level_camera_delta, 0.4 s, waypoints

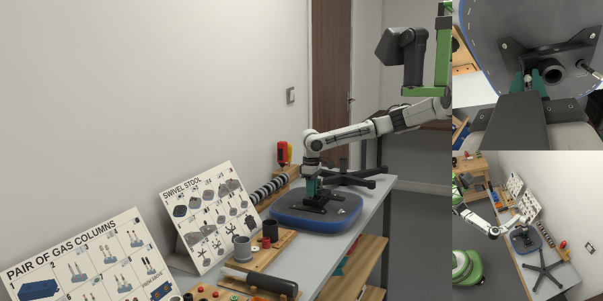R 313 612 1570, 0 100 0, 55 0 84, 22. Base. Camera 729, -2 25 97, 100 6 0

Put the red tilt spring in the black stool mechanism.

R486459481500484500524 B500500500
